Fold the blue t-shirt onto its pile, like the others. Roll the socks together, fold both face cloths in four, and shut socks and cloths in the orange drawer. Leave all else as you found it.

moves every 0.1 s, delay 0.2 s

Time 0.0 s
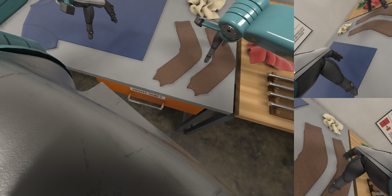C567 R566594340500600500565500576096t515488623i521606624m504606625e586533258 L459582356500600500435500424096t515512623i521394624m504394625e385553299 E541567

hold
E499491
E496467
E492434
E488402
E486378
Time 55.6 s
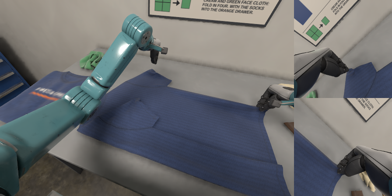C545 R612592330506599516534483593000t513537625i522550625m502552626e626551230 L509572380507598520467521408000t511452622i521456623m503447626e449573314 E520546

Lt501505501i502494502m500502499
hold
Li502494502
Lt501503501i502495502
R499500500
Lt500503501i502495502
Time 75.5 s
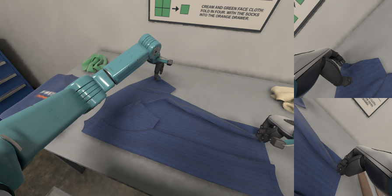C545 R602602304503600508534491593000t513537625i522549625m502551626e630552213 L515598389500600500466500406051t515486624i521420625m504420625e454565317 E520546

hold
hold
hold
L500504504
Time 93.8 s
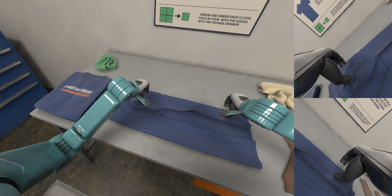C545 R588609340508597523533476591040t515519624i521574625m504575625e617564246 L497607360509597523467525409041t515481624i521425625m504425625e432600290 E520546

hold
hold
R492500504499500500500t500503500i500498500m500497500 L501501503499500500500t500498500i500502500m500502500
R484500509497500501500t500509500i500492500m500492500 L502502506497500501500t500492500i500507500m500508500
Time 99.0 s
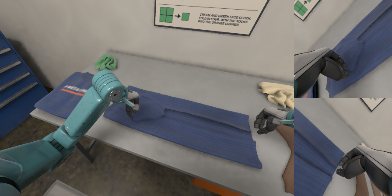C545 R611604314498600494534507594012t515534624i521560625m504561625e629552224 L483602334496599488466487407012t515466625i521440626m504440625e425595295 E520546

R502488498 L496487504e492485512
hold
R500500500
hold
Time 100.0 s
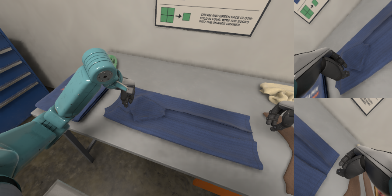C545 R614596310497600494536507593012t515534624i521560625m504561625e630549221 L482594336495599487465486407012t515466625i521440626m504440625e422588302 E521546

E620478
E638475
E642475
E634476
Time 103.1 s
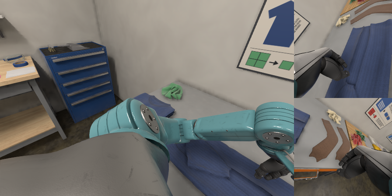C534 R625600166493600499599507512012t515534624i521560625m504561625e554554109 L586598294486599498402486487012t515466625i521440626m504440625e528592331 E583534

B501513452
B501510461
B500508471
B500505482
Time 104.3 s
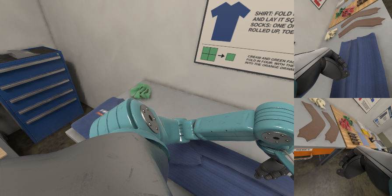C534 R625600166493600499599507513012t515534624i521560625m504561625e554553109 L586598294486599498402486487012t515466625i521440626m504440625e528592331 E583534

E397513
E372516
E357518
E354518
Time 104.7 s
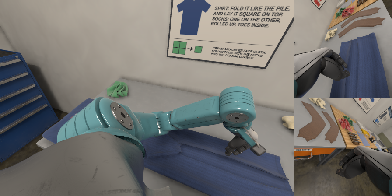C537 R638599208494600497590507543012t515534624i521560625m504561625e588553132 L560597318488599494411486457012t515466625i521440626m504440625e494592335 E565537

E362517
E381515
E410511
E445507
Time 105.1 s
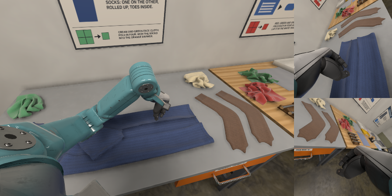C541 R624598293497600494548507587012t515534624i521560625m504561625e627551202 L496595337494599488453486413012t515466625i521440626m504440625e433590311 E529541

hold
hold
hold
hold
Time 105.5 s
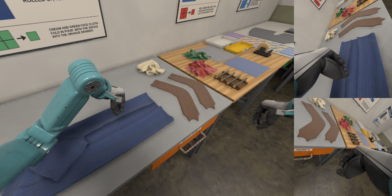C543 R604597322498600493525507597012t515534624i521560625m504561625e630550235 L470594333497599487476486404012t515466625i521440626m504440625e415589293 E515543

hold
hold
L504503509501504500500t500502500i500499500m500499500e496495503
L508507520501508499500t500507500i500493500m500493500e491488506
L512511530502511499500t500513500i500488500m500488500e489483509
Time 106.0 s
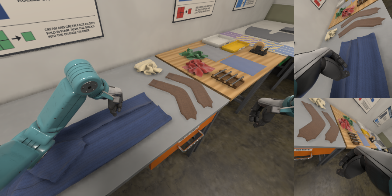C543 R603597322498600493524507597012t515534624i521560625m504561625e630550236 L470595334496599487474487404012t515467625i521439626m504439625e414588293 E514543

L515513536502514498500t500516500i500484500m500484500e497487510
L516515540503516497500t500513500i500487500m500487500e506493509
L517515541503516497500m500493500e514498508
L517515541503516498500e520501509
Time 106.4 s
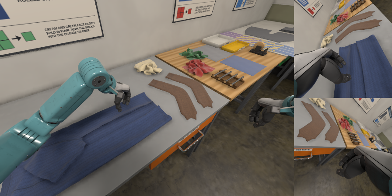C543 R603597322498600493524507597012t515534624i521560625m504561625e630550235 L476600349496599490456490411044t515482625i521423626m504423625e413583297 E514543

L517515541504516498500
L517515541504516498500
L517514541504516498500
L517515540503516497500
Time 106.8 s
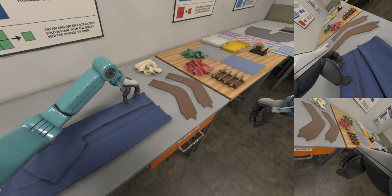C543 R603597322498600493524507597012t515534624i521560625m504561625e630550235 L482606364497600494439493421050t515486625i521420626m504421625e419583300 E514543

L517514539503515497500
L513511532503512498500
L509508522503509499500
L505505511
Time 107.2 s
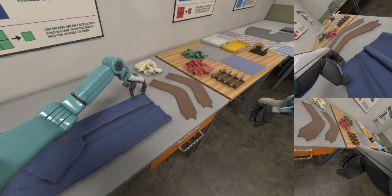C543 R603597322498600493525507597012t515534624i521560625m504561625e630550235 L489612382500600498422499438050t515486625i521420626m504421625e434575309 E514543

L502502503501502500500
hold
L500500500
hold
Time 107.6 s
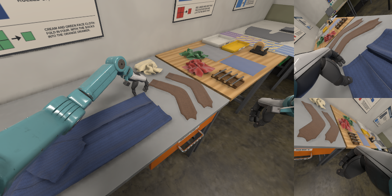C543 R603597322498600493524507597012t515534624i521560625m504561625e630550235 L490613385500600500419500442050t515486625i521420626m504421625e437573310 E514543

R499500500500500501500
R495500502501501503500
R490501504501503506500
R484501505502504509500
R479501507502505513500
R474500509502506516500e498501505
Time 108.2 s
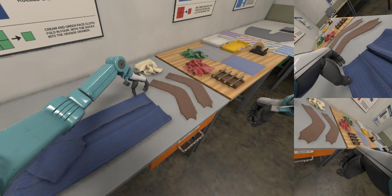C543 R600597323492600495527507596012t515534624i521560625m504561625e630551236 L490613385500600500419500442050t515486625i521420626m504421625e437573310 E514543

R469499510502508519500e497500508
R465496511502509523500e497502507
R461495512501511526500e496505508
R458492513500512530500e495506509
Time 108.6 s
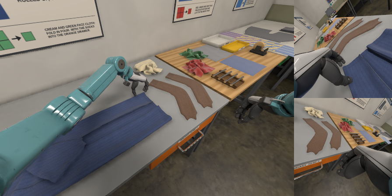C543 R587597327467594500534512593012t515534624i521560625m504561625e628552239 L490613385500600500419500442050t515486625i521420626m504421625e438573310 E514543

R455489513498514533500e495506510
R454485513496515536500e494506511
R454481513494516538500e493507511
R455478513491517541500e492508512
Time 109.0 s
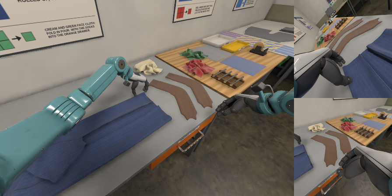C543 R567592333430571508541531586012t515534624i521560625m504561625e626554244 L491613385500600500419500442050t515486625i521420626m504421625e437573310 E514543

R457475514487517544500e492509512
R461473515484518547500e491509513
R465471516481518548500e490509513
R469472516477517550500e489510513
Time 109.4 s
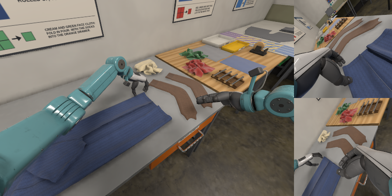C543 R548580339405520522530567568012t515534624i521560625m504561625e622558249 L490613385500600500419500442050t515486625i521420626m504421625e437573310 E514543

R474473517474516552500e488510513
R479476517471515553500e487510513
R484478518469513553500e487510513
R488483519467512554500e486511513
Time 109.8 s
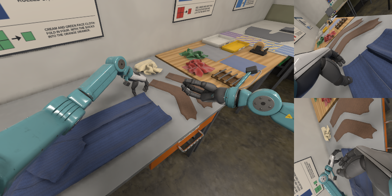C543 R536566348420465549482591536012t515534624i521560625m504561625e617562255 L490613385500600500419500442050t515486625i521420626m504421625e438573310 E514543

R491489519465511555500
R493494518465509556500
R495500518465508556500
R495505518464508556500e483509512
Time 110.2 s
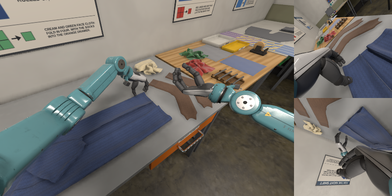C543 R533559356462450578426567507012t515534624i521560625m504561625e613565259 L490613385500600500419500442050t515486625i521420626m504421625e437573310 E514543

R495507522464509559500e481503516
R497510528466514560500e474502521
R498517531468518558500e469501523
R497523527469521553500e467498523
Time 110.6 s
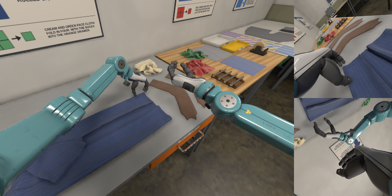C543 R532562367508493599402479506012t515534624i521560625m504561625e602570267 L490613385500600500419500442050t515486625i521420626m504421625e437573310 E514543

R496529520471522548500e467496522
R494533512472524544500e467495520
R492535504474525539500e467494518
R489536496475526534500e468493516
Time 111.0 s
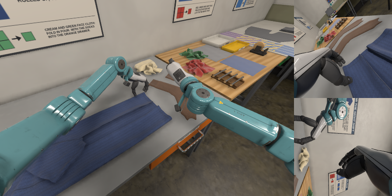C543 R532575377522548585449432552012t515534624i521560625m504561625e588569276 L490613385500600500419500442050t515486625i521420626m504421625e438573310 E514543

R488534489477526530500e469493514
R488533483479526525500e470493511
R488528478481526520500e472492509
R488524475483525516500e473492508
